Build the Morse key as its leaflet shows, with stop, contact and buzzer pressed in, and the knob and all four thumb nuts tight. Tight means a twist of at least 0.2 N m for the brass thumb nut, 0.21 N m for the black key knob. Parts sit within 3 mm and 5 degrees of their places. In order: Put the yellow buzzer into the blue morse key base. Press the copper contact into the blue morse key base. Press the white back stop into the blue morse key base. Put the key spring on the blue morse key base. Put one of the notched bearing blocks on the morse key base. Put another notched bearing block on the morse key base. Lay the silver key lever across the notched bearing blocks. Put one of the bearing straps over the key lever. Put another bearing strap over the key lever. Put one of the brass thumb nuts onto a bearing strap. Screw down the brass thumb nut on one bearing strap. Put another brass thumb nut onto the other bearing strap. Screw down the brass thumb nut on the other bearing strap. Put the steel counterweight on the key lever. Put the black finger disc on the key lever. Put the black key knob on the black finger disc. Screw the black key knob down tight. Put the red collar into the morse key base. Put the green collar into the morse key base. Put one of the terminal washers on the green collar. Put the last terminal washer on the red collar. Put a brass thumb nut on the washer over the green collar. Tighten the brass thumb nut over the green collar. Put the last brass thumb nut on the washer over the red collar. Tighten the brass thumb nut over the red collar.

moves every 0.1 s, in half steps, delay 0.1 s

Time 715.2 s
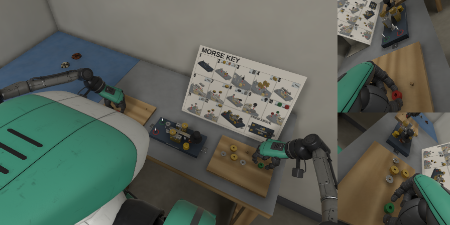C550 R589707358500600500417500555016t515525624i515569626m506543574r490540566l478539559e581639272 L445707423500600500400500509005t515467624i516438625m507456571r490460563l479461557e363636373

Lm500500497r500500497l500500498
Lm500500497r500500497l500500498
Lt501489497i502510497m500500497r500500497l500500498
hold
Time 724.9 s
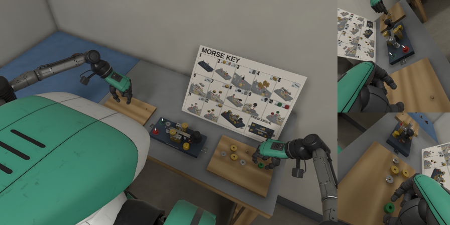C550 R589707358500600500417500555016t515525624i515569626m506543574r490540566l478539559e581639272 L451691425500600500406500533015t515475624i515432626m506457574r490460566l479461559e370635379

L475500517500520500500e514496509
L478500514500518500500
L481498512501514502500
R499500498 L486500512501512502500
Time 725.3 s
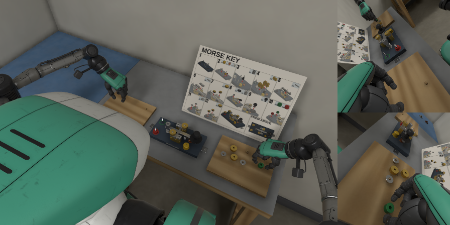C550 R589707358500600500417500555016t515525624i515569626m506543574r490540566l478539559e581639272 L447691428500600500411500545015t515475624i515432626m506457574r490460566l479461559e373635380

L489500510500510500500
R501500497 L492500506498506501500
R501500497 L496500505
R499500498 L498500501501502502500
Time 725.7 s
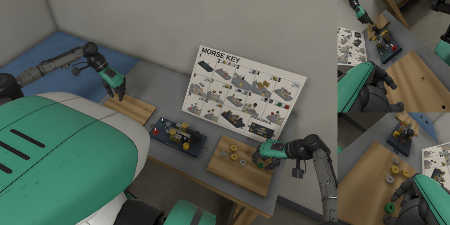C550 R589707357500600500417500556016t515525624i515569626m506543574r490540566l478539559e581639272 L445691430500600499413500550015t515475624i515432626m506457574r490460566l479461559e375635381

hold
hold
hold
Rt500505500i500494500
hold
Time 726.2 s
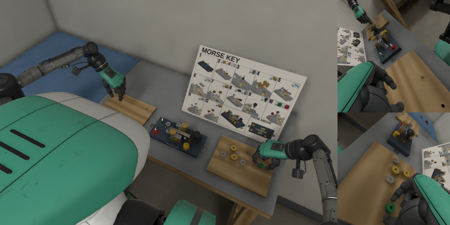C550 R589707357500600500417500555014t515526624i515568626m506543574r490540566l478539559e581639272 L445691430500600500414500550015t515475624i515432626m506457574r490460566l479461559e375635381

Ri500494500
Rt499504500i500494500
Ri500494500
Rt500500499i500497499
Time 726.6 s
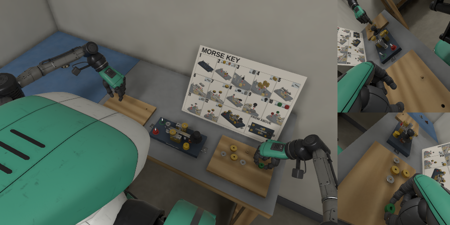C550 R589707357500600500417500556007t515530625i515561626m506543574r490540566l478539559e581639272 L445691430500600500414500550015t515475624i515432626m506457574r490460566l479461559e375635381

Rt501505499i501494498m500500499r500500499
Rt502510497i502491496m500500497r500500497l501500497
Rt502512497i502490497
Rm500500497r500500497
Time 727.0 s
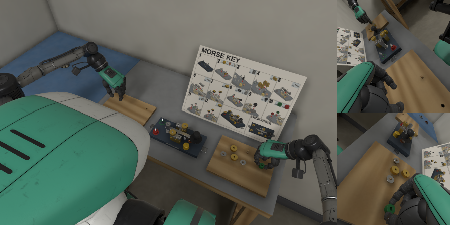C550 R589707357500600500417500555006t515530624i516560625m506543572r490540563l479539557e581639272 L445691430500600500414500550015t515475624i515432626m506457574r490460566l479461559e375635381

Rt501512497i501490497m500500497r500500497l501500498
Rm500500497l501501498
Rt502511497m500500497r500500497l500500498
Rm500500497l500500498
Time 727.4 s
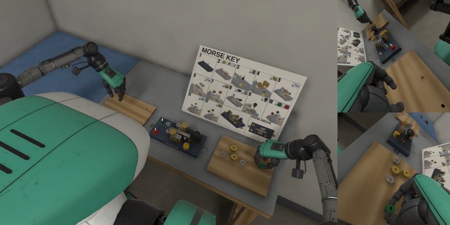C550 R589707357500600500417500555005t515531624i516560625m506544568r490540560l479540555e581639272 L445691430500600500414500550015t515475624i515432626m506457574r490460566l479461559e375635381

Rm500500497r500501497l500500498
R500498500
R500496500m500500497l500501498
R500490500
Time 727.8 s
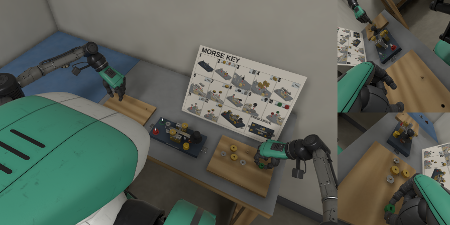C550 R589707357500600500417500555006t515531624i516560625m506544565r490541558l479540552e581639272 L445691430500600500414500550015t515475624i515432626m506457574r490460566l479461559e375635381

R499486498m500501498r500501499l500501499
R499486498
R500488500
R501486502r499501499l500501499
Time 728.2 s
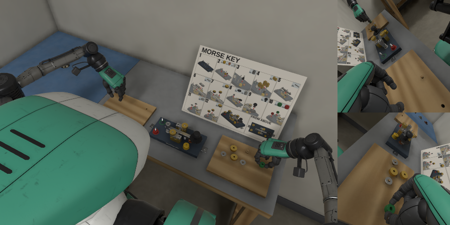C550 R589704357500600500417500556006t515531624i516560625m506545563r490541557l478541551e581638271 L445691430500600500414500550015t515475624i515432626m506457574r490460566l479461559e375635381

R501478502
R500470500
R500464500
R500458500
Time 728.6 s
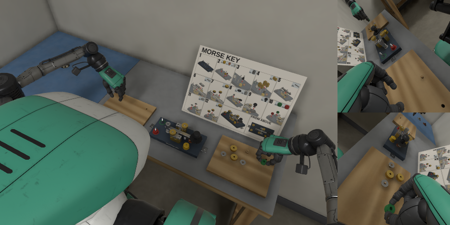C550 R589698357500600500417500555006t515531624i516560625m506545563r490542556l478542550e582636271 L445691430500600500414500550015t515475624i515432626m506457574r490460566l479461559e375635381

R497448499
R488444504500498500500
R477444512500494500500
R458454524500492500500e501484515
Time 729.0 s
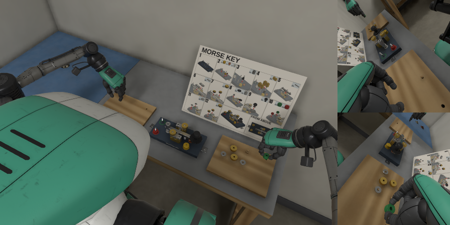C550 R586687358500600501416500554006t515531624i516560625m506545563r490542556l478542550e582634270 L445691430500600500414500550015t515475624i515432626m506457574r490460566l479461559e375635381

R437476535498492501500
R424494541498492501500
R422500545500492500500
R420502546500490500500
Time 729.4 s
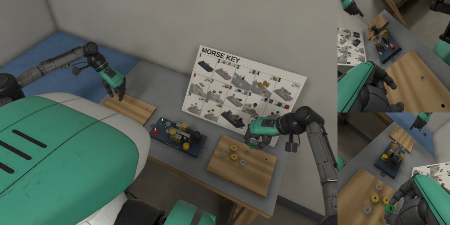C550 R571684367500600500413500549006t515531624i516560625m506545563r490542556l478542550e581633276 L445691430500600500414500550015t515475624i515432626m506457574r490460566l479461559e374636381

R417500548501490502500e492498545
R417498548501492502500
R417498549502492499500
R419502548502490499500
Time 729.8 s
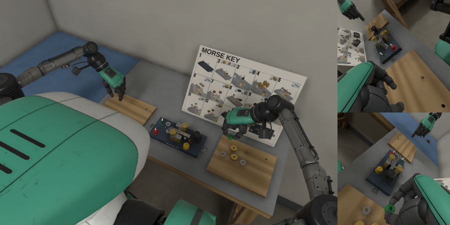C550 R553684377500600500409500542006t515531624i516560625m506545563r490542556l478542550e579633287 L445691430500600500414500550015t515475624i515432626m506457574r490460566l479461559e375635381

R420498550500490500500e479498560
R419498548500492500500
R418498547501492502500
R418500542501490502500e471500558
